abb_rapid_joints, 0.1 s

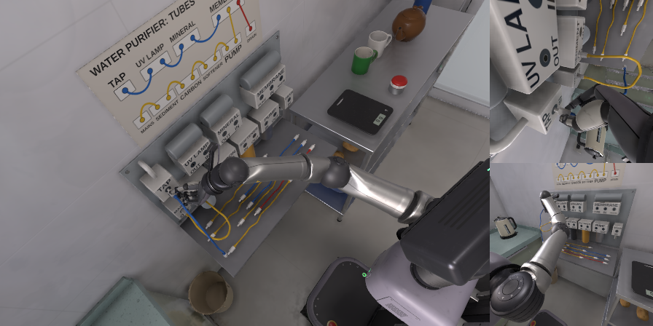R joints 98 -6 121 53 68 63 15, 635 226 1140, 71 71 5, -1 9 -100, 2, tips 12 30 104, 13 51 106, 6 38 53, -8 36 47. Torso joints 673. Base. Camera 211 270 1786, 43 -31 -85, -75 -65 -15
MoveAbsJ [97.5,-6.2,120.7,53.1,67.8,62.8,14.9], vmax, fine, tool0;
g_MoveTo 1.5;
Set_thumb [12.1,30.4,104.2];
Set_index [12.7,51.5,106.0];
Set_middle [5.9,37.6,53.0];
Set_ring [-8.2,35.7,47.3];
Set_torso [672.6];
Set_base [0.0,0.0,0.0];

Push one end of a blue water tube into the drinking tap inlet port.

MoveAbsJ [97.5,-6.1,120.6,53.2,67.2,62.4,15.4], vmax, fine, tool0;
g_MoveTo 0.0;
Set_thumb [15.1,50.4,96.2];
Set_index [17.7,28.5,96.0];
Set_ring [-8.2,36.1,47.7];
